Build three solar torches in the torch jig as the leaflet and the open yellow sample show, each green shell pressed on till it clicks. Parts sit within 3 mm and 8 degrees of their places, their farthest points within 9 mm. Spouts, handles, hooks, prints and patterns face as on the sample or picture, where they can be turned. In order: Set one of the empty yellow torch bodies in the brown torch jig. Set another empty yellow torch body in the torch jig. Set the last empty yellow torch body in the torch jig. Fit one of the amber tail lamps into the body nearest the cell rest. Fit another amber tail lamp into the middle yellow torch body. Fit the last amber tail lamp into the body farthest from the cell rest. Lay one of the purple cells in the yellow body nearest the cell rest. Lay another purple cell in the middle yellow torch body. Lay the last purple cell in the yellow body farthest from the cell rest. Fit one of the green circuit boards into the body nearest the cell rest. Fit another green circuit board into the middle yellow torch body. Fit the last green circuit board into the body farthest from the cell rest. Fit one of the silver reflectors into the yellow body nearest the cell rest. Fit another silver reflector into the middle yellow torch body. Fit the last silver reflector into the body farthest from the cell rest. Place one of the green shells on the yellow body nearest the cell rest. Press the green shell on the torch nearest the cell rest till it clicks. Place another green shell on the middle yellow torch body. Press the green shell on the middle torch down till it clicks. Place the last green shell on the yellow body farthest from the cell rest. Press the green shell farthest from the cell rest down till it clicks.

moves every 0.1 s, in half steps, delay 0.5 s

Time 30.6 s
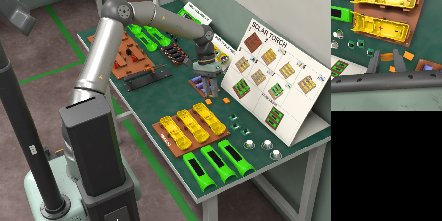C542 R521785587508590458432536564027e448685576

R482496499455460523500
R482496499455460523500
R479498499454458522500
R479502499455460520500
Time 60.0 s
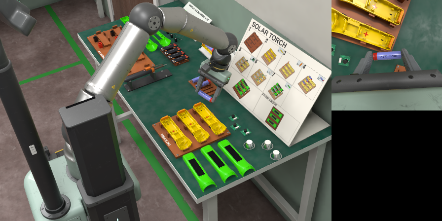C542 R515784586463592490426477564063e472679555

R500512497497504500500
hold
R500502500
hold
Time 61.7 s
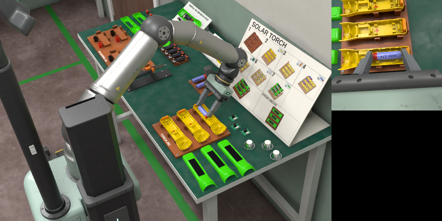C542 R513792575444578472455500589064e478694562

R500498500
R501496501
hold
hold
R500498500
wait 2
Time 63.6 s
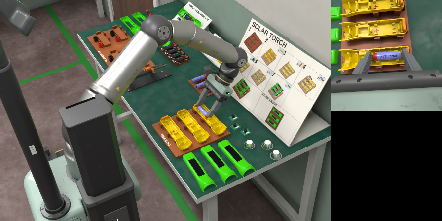C542 R513792575445578472455500589066e478693562

R500484500
R501470504503496500500
R502468518517484494500
R502474535532472490509
R503484548542462488500
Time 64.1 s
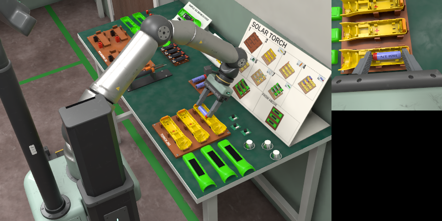C542 R513792575445578472455500589066e478693561

R506498554547456487500
R505504555548454485500
R504502557549456484500
R505502555549456484500
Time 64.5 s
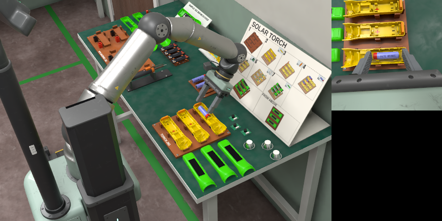C542 R513787577448581474450496586066e476689560

R506504554549456484500
R505504555551456485500
R505502555549454484500
R505502555549454484500
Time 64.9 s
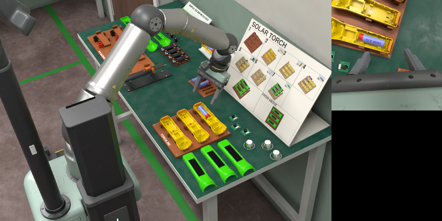C542 R514786588462592489424476561075e473680556

R505504555549456487500
R505504555549456487500
R505504555548456485500
R503506548544460487500
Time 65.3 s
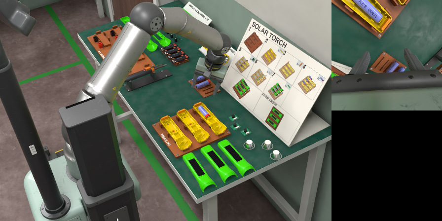C542 R515787601473595515407471521075e474675549

R505508538537468488500
R503512523524480493500
R502514510510492498500
R499512504503498500500
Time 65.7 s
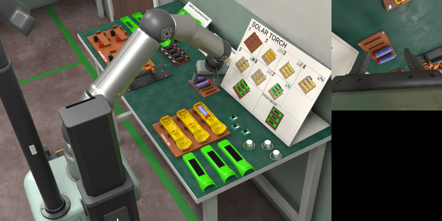C542 R516787613474588540404482478075e482678540

R499508501
hold
hold
hold
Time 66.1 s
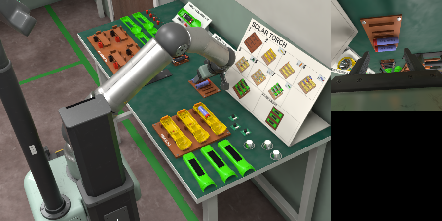C542 R517789622470577556412500453075e492686534

R500512500
R500524500
R500532500500502500500
R500532500
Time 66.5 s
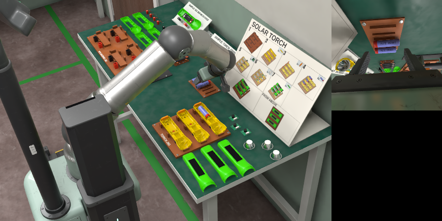C542 R517791622469577556412500452075e493687534

R499526499
R500518500
R500510500
R500504500
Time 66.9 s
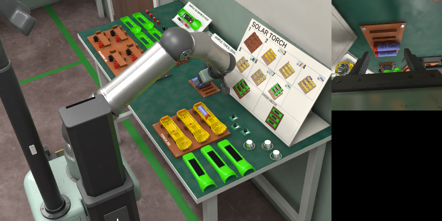C542 R517794622469577556412500452075e494689534

hold
R500500500500500500480
hold
hold
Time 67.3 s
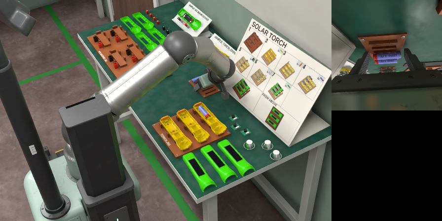C542 R517800622470577556412500453075e496693535

hold
hold
hold
R500486500
R499466499
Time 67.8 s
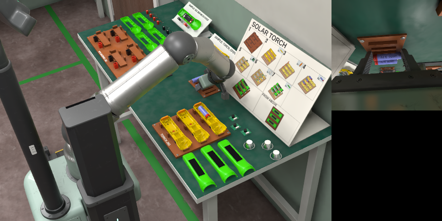C542 R517800622470577556412500453064e496693535

R497440494496504501500
R494426486487510504500
R487440465475524509500
R482466446461536512500
R478486439455542515500
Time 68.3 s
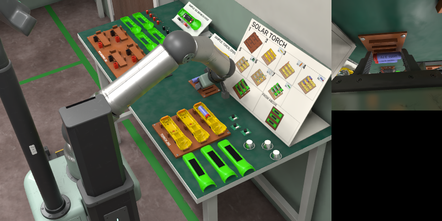C542 R517798622470577557412500453064e496692535

R477496438452544515500
R477500435451542516500
R477500435451542516500
R478502437451544516500
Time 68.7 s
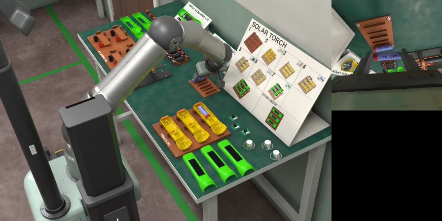C542 R515785616473583549406490466064e487679535

R478500437452544515500
R477502435451542516500
R477502435451542516500
R478502437451544516500
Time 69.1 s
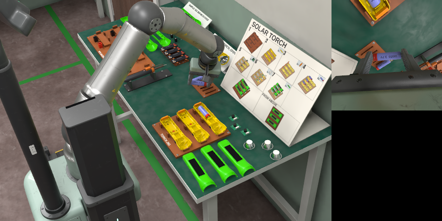C542 R509783602475593525404473505064e473670541

R478500437452544515500
R478500437452542515500
R478500439452540515500
R482502449462534513500
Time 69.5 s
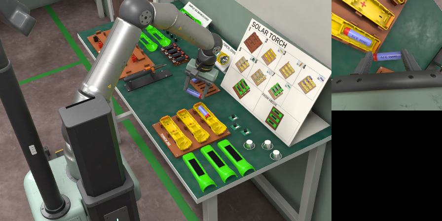C542 R504783588468595500416472546064e467669548

R487506462472526509500
R491510477483516506500
R496514490492506503500
R499512496
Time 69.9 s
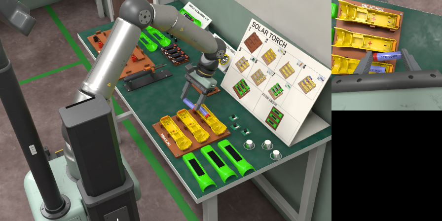C542 R500783574454586479439487579064e466672553

R500506500500500500500
hold
hold
R500512500
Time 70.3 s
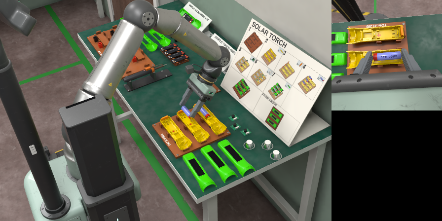C542 R497784567445579472454500589064e468677556

R500524500
R499528501
R497526500
R499522499
R499518499
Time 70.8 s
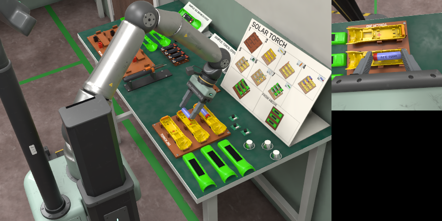C542 R497786567445578472454500589064e469678557

R499516499
R497518497
hold
hold
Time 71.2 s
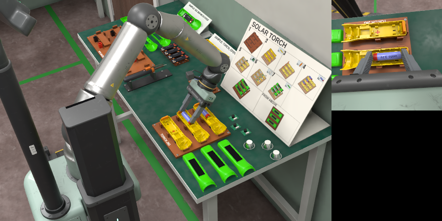C542 R497791567445578472454500589064e470681559

hold
R499510499
R500502500
R500498500
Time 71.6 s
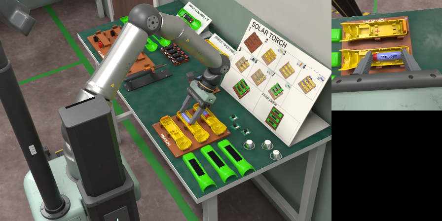C542 R497792567444578472454500589064e471682559

R501496501
hold
hold
R500498500
hold
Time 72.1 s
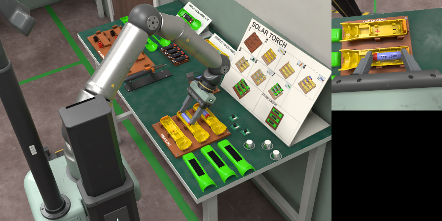C542 R497792567444578472454500589064e471682559

hold
R501502499
R501504499500500500510
R500504500500500500503
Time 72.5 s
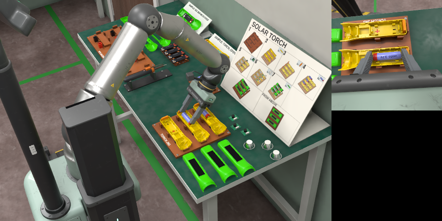C542 R497792567445578472454500589064e471681559

hold
hold
hold
hold
hold
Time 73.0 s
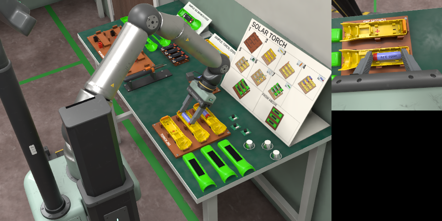C542 R497792567445578472454500589072e471681559

hold
hold
hold
hold
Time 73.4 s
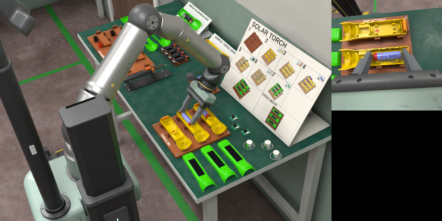C542 R497792567445578472454500589067e471682559

hold
R500482500
R501468504503498500500
R507466524517486494500
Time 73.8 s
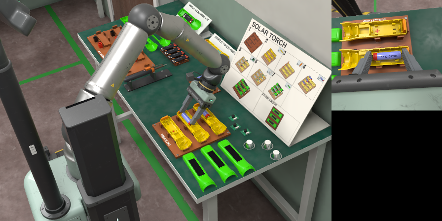C542 R497792567445578472454500589067e471682559

R512474548530472490509
R515486565541462487500
R519500575548458485500
R521504579549456484500
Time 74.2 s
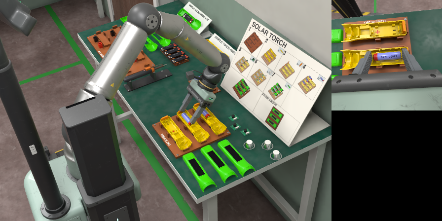C542 R497790567445578472454500589067e470681559

R521504579551454482500
R518504579551454482500
R519504578549456484500
R521504579549456484500
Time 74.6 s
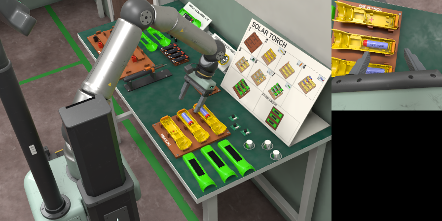C542 R500785579457588482435483574076e466674555

R521504579552454484500
R521504579552454484500
R521504579549456484500
R521504579551456485500
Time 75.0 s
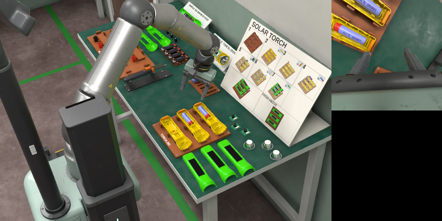C542 R504786596471596505412472537076e467671551

R519504575551456485500
R518506562544464487500
R513508549532472490500
R507512530520484494500
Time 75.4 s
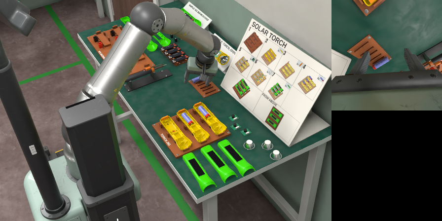C542 R508787614476592532403477493076e474673546

R502516513510494498500
R500512503503498500500
R501508501
hold
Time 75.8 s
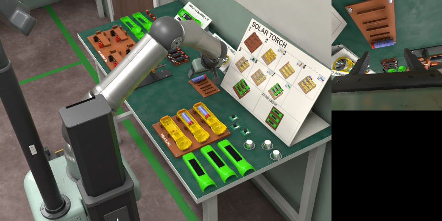C542 R512788629472580554409496459076e487683540

hold
hold
R499512499
R499524499500502500500
